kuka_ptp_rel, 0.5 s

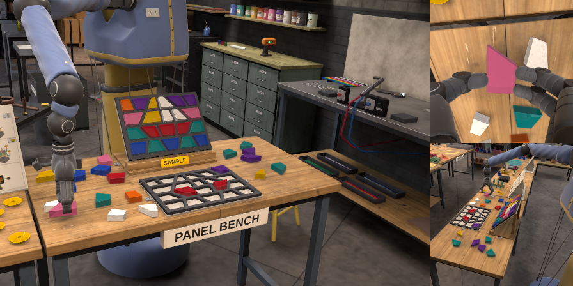R joints 85 59 -117 58 -62 13 -65, 762 -794 40, -2 0 -100, -92 38 2, 39, tips 0 -32 160, 15 29 161, -15 30 160. Torso joints 894. Base. Camera 1917 -1291 693, -68 65 -34, 68 74 6

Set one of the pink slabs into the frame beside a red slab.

PTP_REL {A1 -0.94, A2 1.70, A3 8.59, A4 9.20, A5 -5.06, A6 -7.03, A7 44.72}
GRIP(24.0)
SET_torso({t1 0.9})
